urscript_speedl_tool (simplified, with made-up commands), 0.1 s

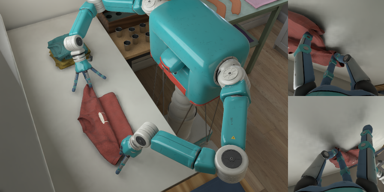R -265 996 847, 28 83 -48, 42 -55 -72, 0, tips 0 -3 124, 83 0 119, 0 8 128, -83 0 119. L -77 992 473, -43 90 10, 87 44 -21, 0, tips 0 2 123, 76 0 122, 0 -5 128, -83 0 119. Base. Camera 1799, 1 79 61, 100 -1 0

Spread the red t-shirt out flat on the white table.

right: speedl(in_tool([0.000, 0.000, 0.000, 0.00, 0.00, 0.00]), a=5)
right: rq_move(255)
right: set_thumb([0.000, -0.200, 0.070])
right: set_index([0.052, 0.000, -0.031])
right: set_middle([0.000, 0.260, 0.100])
right: set_ring([-0.052, 0.000, -0.041])
left: speedl(in_tool([0.000, 0.000, 0.000, 0.00, 0.00, 0.00]), a=5)
left: rq_move(255)
left: set_thumb([0.000, 0.190, 0.050])
left: set_index([0.052, 0.000, -0.041])
left: set_middle([0.000, -0.251, 0.090])
left: set_ring([-0.052, 0.000, -0.041])
set_base([0.000, 0.000, 0.00])
